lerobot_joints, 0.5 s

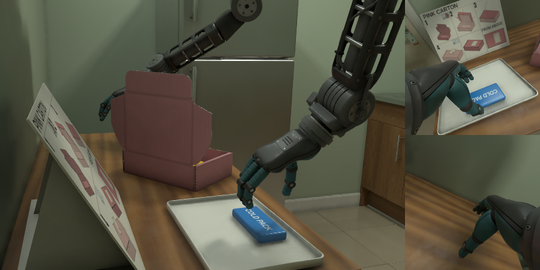R joints -48 -9 24 105 74 -27 -65, 202 -334 96, 21 15 -97, 97 -17 18, 96, tips 15 -12 123, 21 106 124, 4 106 125, -13 107 122. L joints -41 73 -52 96 80 37 -4, 66 383 84, -2 -30 -95, -100 4 0, 74, tips 15 -2 124, 21 -91 126, 4 -92 125, -12 -92 121. Torso joints 636. Base. Camera 457 1029 365, -36 -90 -23, -93 37 2
{"right_j1.pos": -48.2, "right_j2.pos": -8.8, "right_j3.pos": 24.2, "right_j4.pos": 105.0, "right_j5.pos": 74.4, "right_j6.pos": -27.5, "right_j7.pos": -65.3, "right_grip.pos": 100, "right_thumb_x.pos": 14.9, "right_thumb_y.pos": -12.0, "right_thumb_z.pos": 123.1, "right_index_x.pos": 21.1, "right_index_y.pos": 105.6, "right_index_z.pos": 124.2, "right_middle_x.pos": 3.9, "right_middle_y.pos": 106.3, "right_middle_z.pos": 125.3, "right_ring_x.pos": -12.6, "right_ring_y.pos": 106.7, "right_ring_z.pos": 121.6, "left_j1.pos": -41.2, "left_j2.pos": 72.7, "left_j3.pos": -52.2, "left_j4.pos": 96.5, "left_j5.pos": 79.7, "left_j6.pos": 36.8, "left_j7.pos": -4.2, "left_grip.pos": 77, "left_thumb_x.pos": 15.2, "left_thumb_y.pos": -2.1, "left_thumb_z.pos": 124.3, "left_index_x.pos": 21.2, "left_index_y.pos": -91.2, "left_index_z.pos": 125.8, "left_middle_x.pos": 3.8, "left_middle_y.pos": -91.5, "left_middle_z.pos": 125.4, "left_ring_x.pos": -12.4, "left_ring_y.pos": -92.0, "left_ring_z.pos": 121.3, "t1.pos": 635.7, "forward.pos": 0.0, "left.pos": 0.0, "turn_left.pos": 0.0}

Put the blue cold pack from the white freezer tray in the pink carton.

{"right_j1.pos": -48.2, "right_j2.pos": -8.8, "right_j3.pos": 24.3, "right_j4.pos": 105.1, "right_j5.pos": 74.4, "right_j6.pos": -27.5, "right_j7.pos": -65.3, "right_grip.pos": 100, "right_thumb_x.pos": 14.9, "right_thumb_y.pos": -12.0, "right_thumb_z.pos": 123.1, "right_index_x.pos": 21.1, "right_index_y.pos": 105.6, "right_index_z.pos": 124.3, "right_middle_x.pos": 3.9, "right_middle_y.pos": 106.3, "right_middle_z.pos": 125.3, "right_ring_x.pos": -12.6, "right_ring_y.pos": 106.7, "right_ring_z.pos": 121.6, "left_j1.pos": -39.3, "left_j2.pos": 70.5, "left_j3.pos": -52.4, "left_j4.pos": 93.5, "left_j5.pos": 77.5, "left_j6.pos": 35.4, "left_j7.pos": -2.6, "left_grip.pos": 78, "left_thumb_x.pos": 15.3, "left_thumb_y.pos": -1.2, "left_thumb_z.pos": 124.6, "left_index_x.pos": 21.3, "left_index_y.pos": -91.0, "left_index_z.pos": 125.8, "left_middle_x.pos": 3.9, "left_middle_y.pos": -91.9, "left_middle_z.pos": 125.3, "left_ring_x.pos": -12.5, "left_ring_y.pos": -92.4, "left_ring_z.pos": 121.4, "t1.pos": 635.6, "forward.pos": 0.0, "left.pos": -0.1, "turn_left.pos": 0.0}
